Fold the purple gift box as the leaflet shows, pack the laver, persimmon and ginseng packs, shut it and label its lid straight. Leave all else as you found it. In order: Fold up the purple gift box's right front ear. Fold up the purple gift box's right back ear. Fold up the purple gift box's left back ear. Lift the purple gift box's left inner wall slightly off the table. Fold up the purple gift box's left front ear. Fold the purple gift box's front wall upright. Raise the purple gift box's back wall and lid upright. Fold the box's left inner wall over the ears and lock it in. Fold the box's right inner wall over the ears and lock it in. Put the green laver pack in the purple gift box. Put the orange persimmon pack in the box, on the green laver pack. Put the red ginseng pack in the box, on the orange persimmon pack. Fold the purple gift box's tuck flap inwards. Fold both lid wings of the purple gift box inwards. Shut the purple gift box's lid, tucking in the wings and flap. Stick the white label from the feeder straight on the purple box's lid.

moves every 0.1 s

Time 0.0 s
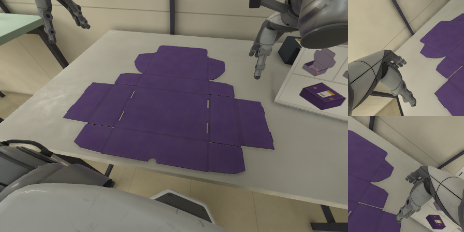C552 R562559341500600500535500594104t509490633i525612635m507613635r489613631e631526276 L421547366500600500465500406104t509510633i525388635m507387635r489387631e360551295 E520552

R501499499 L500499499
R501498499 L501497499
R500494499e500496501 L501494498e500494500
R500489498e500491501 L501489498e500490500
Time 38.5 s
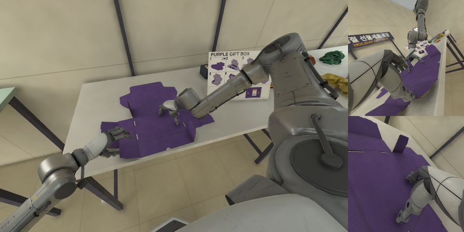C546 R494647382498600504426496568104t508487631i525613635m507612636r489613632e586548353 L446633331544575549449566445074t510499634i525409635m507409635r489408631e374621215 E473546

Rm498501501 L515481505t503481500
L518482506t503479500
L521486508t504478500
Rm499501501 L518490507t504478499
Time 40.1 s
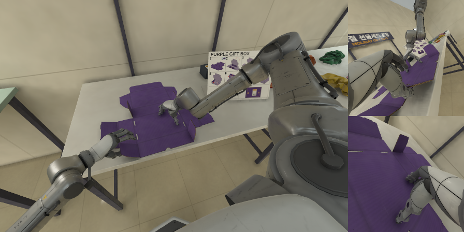C546 R494647382498600503427496568104t508487632i525613635m507612635r489613632e585548353 L451635332545574549450567445064t512489634i525409635m507409635r489408631e378626215 E473546

L530470511
Rm498502502 L535477513
L539489514
L541500514
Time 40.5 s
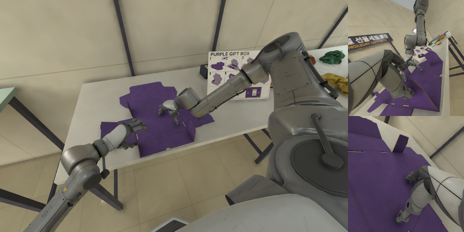C546 R493647382498600503427496568104t508487632i525613635m506612636r489613632e585548353 L464628337545575549450567444066t512491634i525409635m507409635r489408631e391634225 E473546

L538513513t500498501
L533523511
L525529508
L517528506t500498500
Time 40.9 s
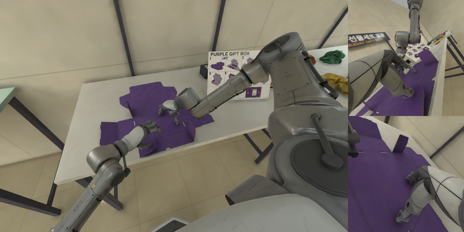C546 R493647382498600503427496568104t508487632i525613635m506612636r489613632e585548353 L479637341545575549450567445064t512489634i525409635m507409635r489408631e404641230 E473546

L508517504
L503508501
Rm499502501 Lt499505500
Lt499506500
Lt499507500
Lt499508500
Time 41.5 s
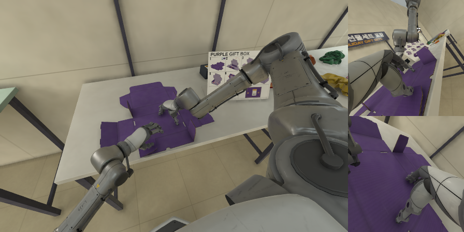C546 R493647382498600503427496568104t508488632i525613635m506613636r489613632e585548353 L480639342544575550450566445059t513484634i525409635m507409635r489408631e406642230 E473546

Rm499503500 L501502501t500501500i500502500m500502500r500502500
L495484498500499499500t500497500i500505500m500505500r500505500
L486466495i500505500r500505500
L476461491t501496500i500505500m500505500r500505500e480490499
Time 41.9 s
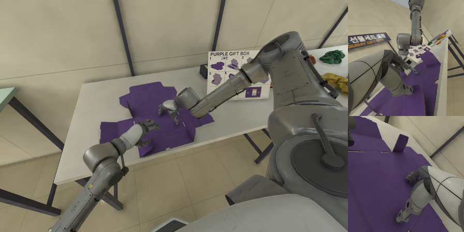C546 R493647382498600503427497568104t508488632i525613635m507613635r489613632e584548353 L476629340544575550450567444052t513482634i525414635m506413635r489413631e404641230 E473546

L473469489501500502500i500505500m500505500r500505500
R502514499499501499500m498502502 L481484492502502508500t500497500i500505500m500505500r500505500
R502514499500501499500 L491496495502504514500i500505500m500505500r500505500
R502515499500501498500 L496503497502505517500t500497500i500505500m500505500r500505500
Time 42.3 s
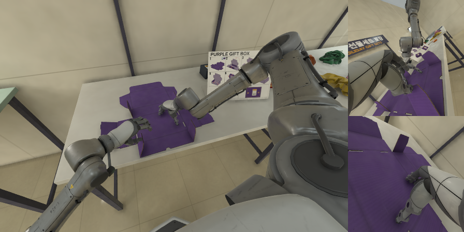C546 R493647382499600504427496568104t508488632i525613635m507613635r489613632e584548353 L469624337535579551439560448043t514479634i525420635m506420635r489419631e394635231 E473546

R502515499500502498500 L496505496502505517500t500497500i500505500m500505500r500505500
R502515499500502498500 L496506495503505517500t500497500i500505500m500505500r500505500
R502515499500501498500 L497506495503506517500t500497500i500505500m500505500r500505500
R502515499500501498500 L497506496502506517500t500497500i500505500m500505500r500505500
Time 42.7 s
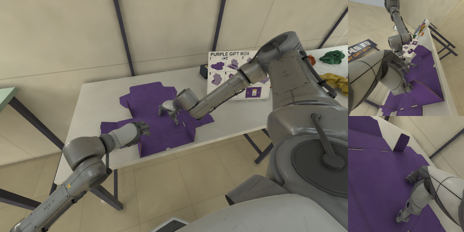C546 R493647382501600507427496568104t508488632i525613635m507613635r489613632e583548353 L467626335520583552424547455034t514476634i525426635m506426635r489425631e388629236 E473546

R502515499500501498500 L497506496502505517500t500497500i500505500m500505500r500505500
R502515499500502498500 L497507495502505517500t500497500i500505500m500505500r500505500
R502515499500502498500 L497507495502505517500t501496500i500505500m500505500r500505500
L496506496502505517500i500505500m500505500r500505500
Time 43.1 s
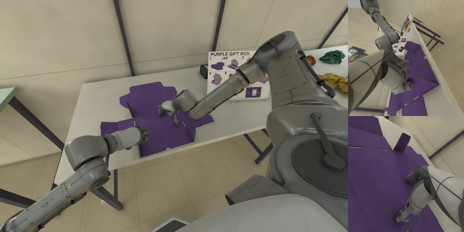C546 R493647382503600509427496568104t508487632i525613635m507613635r489613632e582548354 L465629333503584555411527462024t515472634i525432635m506432635r489431631e383623240 E473546

L497506496503505516500t501496500i500505500m500505500r500505500
L497507496503504514500t501496500i500505500m500505500r500505500
L497508496504503512500i500505500m500505500r500505500
Rm498503501 L496508497506502508500t501496500i500505500m500505500r500505500
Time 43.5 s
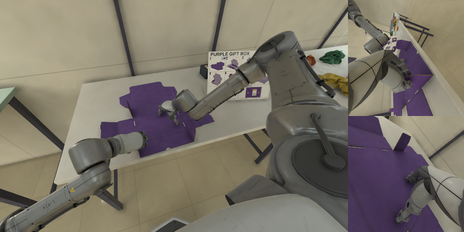C546 R493647382504600509427496568104t508487632i525613635m507613635r489613632e582548354 L463632331487579560405508469012t516468634i525439636m506439635r489439631e382620243 E473546

L496508497508500505500t501496501i500505500m500505500r500505500
L496509497508500503500i500505500m500505500r500505500
L496508497507500502500t501495500
L497505499504500502500t501494500
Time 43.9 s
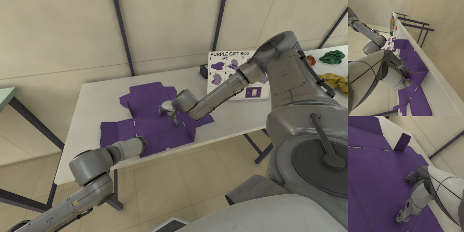C546 R493647382504599509427496568104t508487632i525613635m506613635r489613632e582548354 L461635330484571569405507470002t516463635i525444636m506445635r489444632e383624236 E473546

L498501502500500500500t501494500
L497495512494500498500t500495499i499504499m500502499r500503500
L493490520488500496500t501487495i498509496m500505497r500505500
L491489526485500495500t502479491i497513494m499507496r500504498
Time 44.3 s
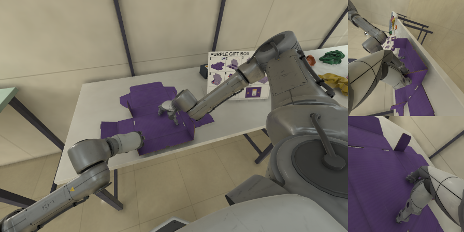C546 R493647382504600509427497568104t509488632i525613635m505613635r489613632e582548354 L459633335487579560405507470000t517461635i524446635m507446635r489446632e380619242 E473546

L491491527485500494500t502477491r500505497
L492493528485500494500t502477491r500506497
L492496528485500495500t502478491r500506497e497473529
Rm502500501 L491501529485500495500t502478491i499509496
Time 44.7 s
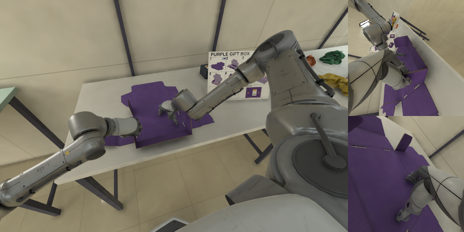C546 R493647382505600509427497569104t509490632i525613635m504615635r489613632e582547354 L457631343492590544405507468000t517460634i524447635m506445635r489444632e377606255 E473546

Ri500499500m502499501 L491506528485499494500t502478491
Rm503498502 L491511527485499494500t501478491
Rm503497502 L492515525485500495500t501478492
Rm503497502 L493519524485500495500t501479492
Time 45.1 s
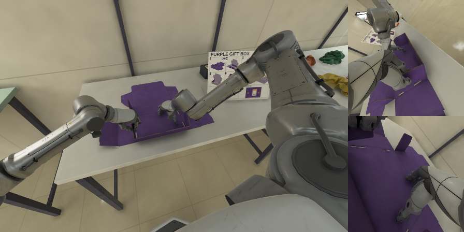C546 R493648382505600509428497569104t509490632i525612635m505616635r489613632e581547354 L453634354500598520406507467000t517460634i525447635m506446635r489445632e379598266 E473546

Rm504496501 L494520520486499495500t501479492
L497515511491499497500t501479492
Rm504495501 Lt501479492
Rm504495502 Lt501479492
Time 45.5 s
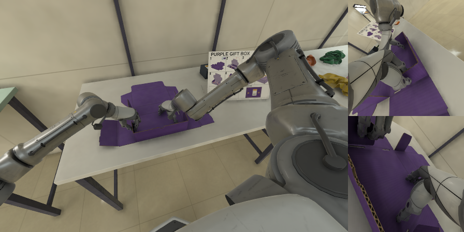C546 R493647382505600509428497570104t509489632i525612635m505615635r489613632e582547354 L452638357504599509406507465000t517460634i525447635m506445635r489445632e383595271 E473546

Lt501479492
Rm504494502 Lt501479492
Rm504493502 Lt501479492
Lt501479492
Rm504492502 Lt501479492r500507497
Lt500479492
Ri500499500m504491502 Lt500479492
Ri500498500 Lt500479492
Ri500497501m505490502 Lt500479492
Ri500495501 Lt500479492
Ri500494502 Lt500479492r501507496
Ri499494502m504489503 Lt500479492
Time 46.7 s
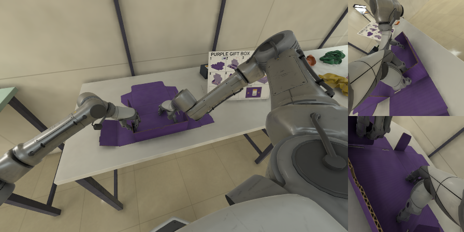C546 R493647382505600509429497570104t509489632i525609635m507614635r489613632e582547354 L452638357504599510406507465000t517460634i525447635m506446635r488445632e383595271 E473546

Ri499493502 Lt500479492
Ri500493501 Lt500479492m501505498
Ri500494501 Lt500479492r500506497
Lt500479492
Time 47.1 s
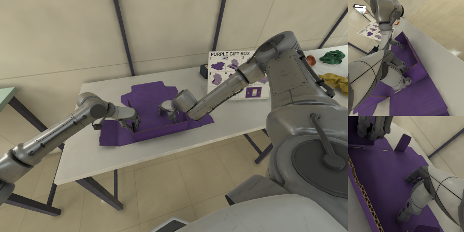C546 R493647382504599509428496569104t509489632i524606636m509612636r489613632e582548353 L451638357504599510406507465000t517460634i525447635m507446635r489445632e383595271 E473546

Ri500494501m501492501 Lt500479492
Rm500493501 Lt500479492
Lt500479492
Ri500492502m500493501 Lt500479492
Rm500494501 Lt500479492r500507496
Ri501492502m499494501 Lt500479492m499505497
Lt500479492
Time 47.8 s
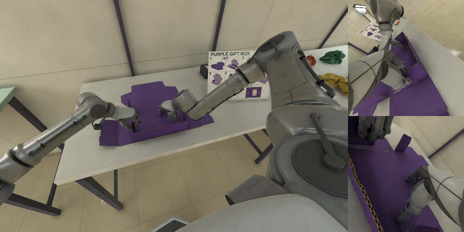C546 R493647382503600509428496569104t509489632i523605637m508611636r489613632e582548353 L452638357504599510406507465000t517460634i525447635m507446635r489445631e383595271 E473546

Lt500479492
Ri502493501m499495501 Lt500479492r500506497
Lt500479492
Ri502494501m498495501 Lt500479492
Lt500479492
Ri503493502m498496501 Lt499479492
Lt499479492
Lt499479492
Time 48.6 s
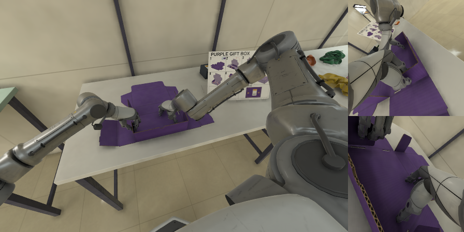C546 R493647382503600509428496569103t509489632i524605637m507611636r489613632e582548353 L452638357504599510406507465000t517460634i525447635m507446635r489445631e383595271 E473546

Rm498497501 Lt499479492
Ri503495501 L500500501t499479492r500507496
Lt499479492
Ri503497500m499498500 Lt499479492
Lt499479492r501506497
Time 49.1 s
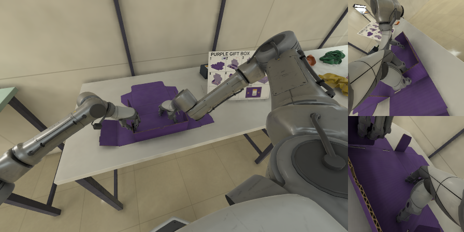C546 R493647382504600509428496569103t509489632i524606637m506611636r489613632e582547353 L451638357504599509406507465000t517460634i525447635m507446635r488445631e383595271 E473546

Ri503497500 L500500501500500500500t499479492
Rm499499501 Lt499479492
Ri503495502 Lt499479492
Ri503494502 Lt499479492r500505497
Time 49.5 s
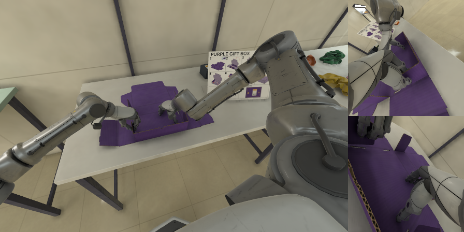C546 R493647382504600509428497569103t509490632i524607636m506611635r489613632e582547353 L451638357503600509406506465000t517460634i525447635m507446635r489445631e383595271 E473546

Rm499499501 Lt499481493i497509496
Rm500500501 Lt499492498i499504499m500502499r500502499
Ri503495501 Lt500501500i501500500m500499500r500500501
Li500499500r500499500
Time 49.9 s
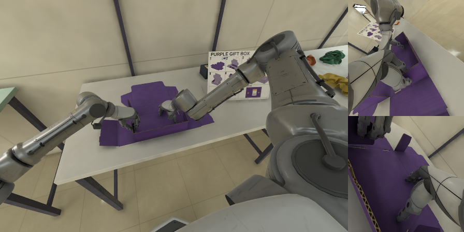C546 R493647382504600509428497569103t509490632i525606636m506611636r489613632e582547353 L451637357503599509406507465001t516462634i526446635m507445635r489444631e382595271 E473546

Lm500499500
Rm500501500 Lt500500499i499499500m500499500r500499500
Lt500501500i500498500m500498500r500498500
Ri502496501 Lt499506500i500493500m500494500r500493500
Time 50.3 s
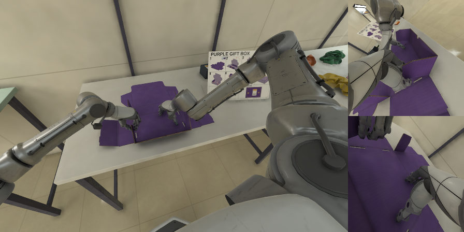C546 R493647382504600509428497569103t509490632i525606636m506611635r489613632e582547353 L451638357504599510406507465003t516463634i525444635m507443635r489443631e383595271 E473546

Rm500502500 Lt499509500i500487500m500488500r500491500
Lt498510500i500485500m500486500r500490500
Lt498510500i500486500m500487500r500489500
Lt498511500i500488500m500488500r499488500
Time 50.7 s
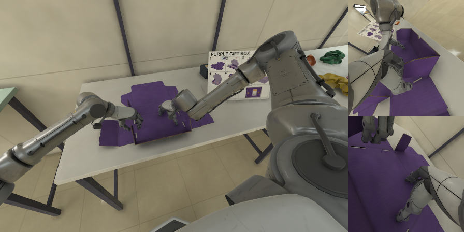C546 R493647382504600508428497569103t509490632i525607636m506612635r489613632e582547353 L451638357504599510406507465033t514475634i525426635m507426635r489429631e383595271 E473546

L500501500t498511500i500489500m500489500r499487501
Rm500503501 Lt498511500i500489500m500489500r500486501
Ri502496501 Lt498511500i500489500m500489500r500487500
Lt498511500i499489500m500489500r500488500
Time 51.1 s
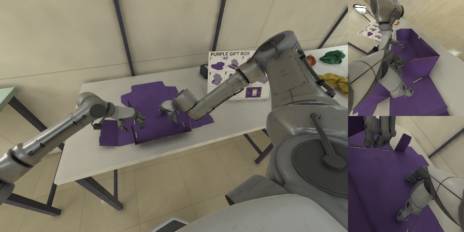C546 R493647382504600509428497569103t509490632i525607636m506612635r489613632e582547353 L451638357504599510406507465058t512488634i525414635m507413635r489414632e383595271 E473546

Rm500503500 Lt498511500i499489500m500490500r500489500
Ri501497500 Lt498511500i500490500m500490500r500489500
Lt498510500i500490500m500489500r500489500
Rm500504500
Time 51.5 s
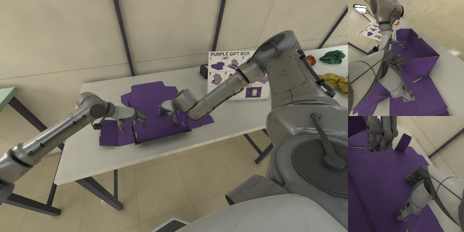C546 R493647382504600509428497569104t509490632i525607636m506612635r489613632e582547353 L451638357504599510406507465089t510504634i525398635m507398635r489397632e383595271 E473546

Ri501496501 Lt500501500
Ri501494502
Ri501493502 L500500500t500498500
L502489496
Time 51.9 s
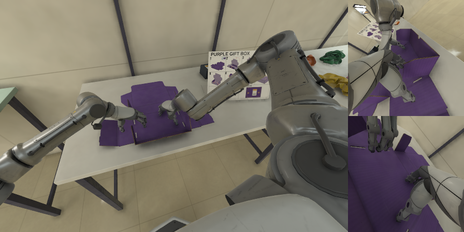C546 R493647382504600509428497569104t509490632i525607636m506612635r489613632e582547353 L451637357504599509406507465090t510503634i525396635m507396635r489395632e382595271 E473546

L504474490
L506464487
Ri501494501 L509463486
L512471488498490500500
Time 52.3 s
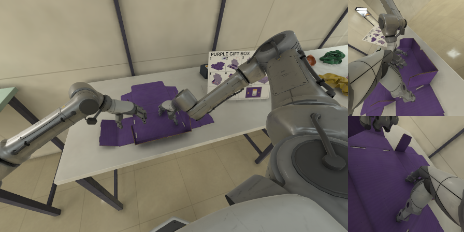C546 R493647382504600508428497569104t509490632i525607636m506615635r489613632e582547353 L454623351503599510407506464090t510502634i525396635m507396635r489395632e379590270 E473546

Rm501500500 L515483491495477500500
Ri501493502m501499500 L520491492494470500500
L523495492494468500500
Ri501492502m500498500 L523497492493468500500
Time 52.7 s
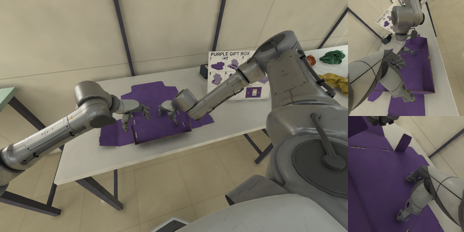C546 R493647382504600508428497569104t509490632i524606637m507615635r489613632e582547353 L462619348500600503427502431090t510502634i525396635m507396635r489395632e381592271 E473546

Ri501493501 L523498492493468500500
Ri501494501m500497500 L523498492493468500500
L524497492493467501500
Ri501494501 L523498492493467501500
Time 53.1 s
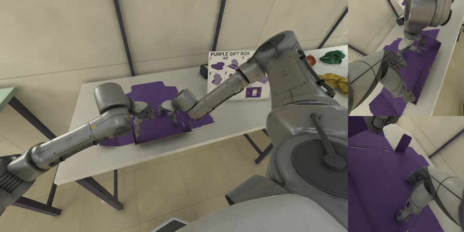C546 R493647382503600508428497569104t509489632i524607636m507613635r489613632e582547353 L471617344501600493468494406090t510502634i525396635m507396635r489395632e392596278 E473546

L522499492494468501500
L516512494495476501500
Rm499499500 L509530497497488501500
L503543499499496501500
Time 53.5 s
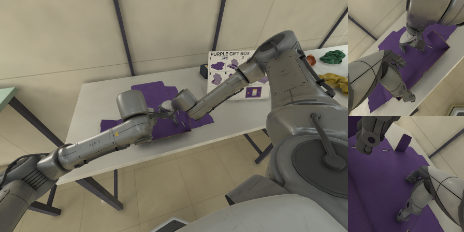C546 R493647382503600508428497569104t509490632i524607636m507613635r489613632e582547353 L478623341504599487502487401090t510502634i525396635m507396635r489395632e402601283 E473546

Ri501493502 L500548501
Ri501492502 L499544505
L497535511499500499500
L494521518497500499500
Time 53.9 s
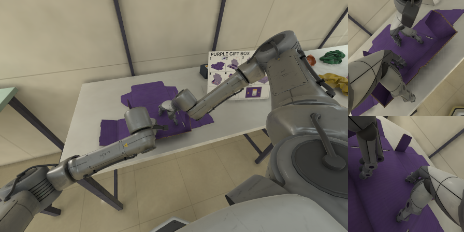C546 R493647382504600508428497569104t509490632i524607636m506612635r489613632e582547353 L478642344504599486503486401090t510502634i525396635m507396635r489395632e404609278 E473546

Rm501500500 L492507524493500498500
L492497525489500496500
Ri501493501 L492495523485500495500t501496500
L492498522483500495500t501492501
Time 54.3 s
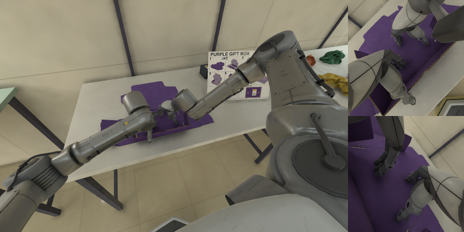C546 R493647382504600508428497569104t509490632i524607636m507613635r489613632e582547354 L475641352508595471502471404095t509508633i525396635m507396635r489395632e407604283 E473546

L493501521484500495500t501492501
L494506515489500496500t501493501
Ri501492502 L497512508494500497500
Rm500501501 L498513503497500498500t501494501
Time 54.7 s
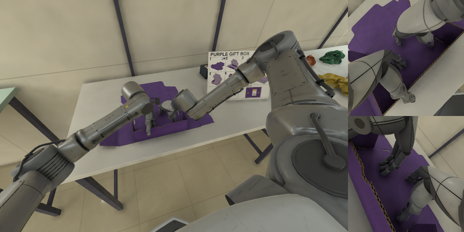C546 R493648382504600508428497569104t509490632i524607636m507613635r489613632e582548354 L474641358513589456500455411088t510504633i525398635m507400635r489399632e412599289 E473546

Ri501491502 L498513500m499495501
Lt501493502i500497500m499494501r499495500
Rm499500501 Lm499492501r499494499
Li501496500r499492499
Lt502489502i501495499m499490500
Lt502488502i501494499m499489500r499491499
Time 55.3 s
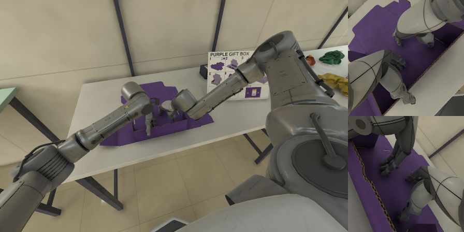C546 R493647383504600509428497569104t509490632i524607636m507613635r489613632e581548355 L474641359514589457500456410090t509507633i524399636m507401635r489399631e412599289 E473546

Lt502487502m499488500r499491499
Li501493499m498487500r499490499
Lt502488502m498486500
Rm499500500 L498513501m498486500r499489499
Lt502488502i502493498m498485500
R503514499t501507503i501492502m500499500r500499500 Lm498484499r500488499
R503495499t501510502i501496500m500495500r500495500 Li502493498m498483499
